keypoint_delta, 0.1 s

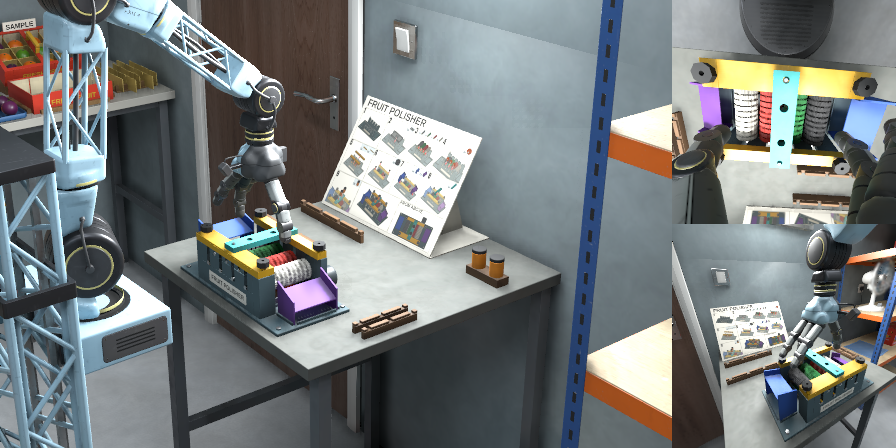R -161 940 2181, -1 100 0, -62 0 78, 143, tips 0 -85 176, 30 124 157, 0 81 178, -30 124 157. Base. Camera 1104, 0 40 92, 100 0 0

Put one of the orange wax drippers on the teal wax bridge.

R522486501482499507519499491t500509499i500500501m500489500r500500500 B500500500
